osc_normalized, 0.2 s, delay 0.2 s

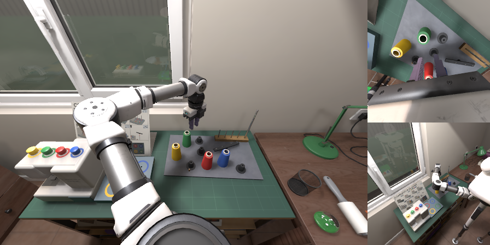R 752 -52 192, -1 0 -100, 69 -73 -1, 26. Base. Head 0 42. Camera 254 0 659, 74 0 -67, 0 -100 0

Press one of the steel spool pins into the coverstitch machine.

[0.106, -0.262, -0.096, 0.009, 0.008, 0.022, 0.52, 0.000, 0.000, 0.000, 0.000, 0.000]
